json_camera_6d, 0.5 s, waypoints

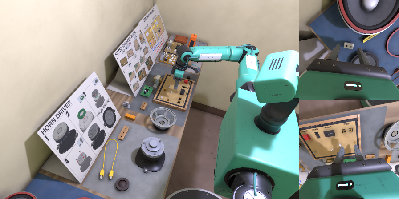R 155 -84 1337, -12 73 67, -29 62 -73, 32. L -418 482 719, -20 61 77, 87 -24 42, 58. Base. Camera 950, 12 -73 -67
{"right": {"position": [0.155, -0.084, 1.337], "rotation": [0.951, 0.277, -0.136, -0.286, 0.621, -0.730], "gripper": 0.032}, "left": {"position": [-0.418, 0.482, 0.719], "rotation": [-0.445, -0.757, 0.478, 0.872, -0.244, 0.425], "gripper": 0.058}, "base": [0.000, 0.000, 0.000]}

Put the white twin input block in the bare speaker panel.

{"right": {"position": [0.155, -0.084, 1.336], "rotation": [0.951, 0.274, -0.141, -0.287, 0.620, -0.731], "gripper": 0.032}, "left": {"position": [-0.421, 0.497, 0.732], "rotation": [-0.445, -0.757, 0.478, 0.872, -0.244, 0.425], "gripper": 0.049}, "base": [0.000, 0.000, 0.000]}
